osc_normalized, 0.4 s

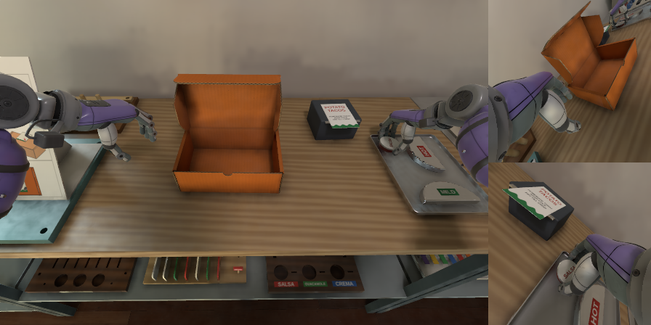R 642 -420 862, 0 0 -100, 99 15 0, 49, tips 15 13 124, 21 77 125, 4 77 125, -12 71 121. L 519 230 968, 12 -8 -99, -81 57 -15, 52, tips 15 -13 124, 21 -80 125, 4 -80 125, -13 -81 122. Base. Head 0 48. Camera 169 0 1301, 67 0 -74, 0 -100 0

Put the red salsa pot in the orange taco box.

[-0.006, 0.012, 0.234, 0.000, 0.000, 0.000, 0.33, -0.003, 0.007, 0.003, 0.000, 0.000, 0.000, 0.000, 0.000, 0.000, 0.000, -0.008, 0.000, 0.000, 0.000, 0.000, 0.000, 0.000, 0.000, -0.09, 0.000, 0.000, 0.000, 0.000, 0.000, 0.000, 0.000, 0.000, 0.000, 0.000, 0.000, 0.000, 0.000, 0.000, 0.000, 0.000, 0.000]
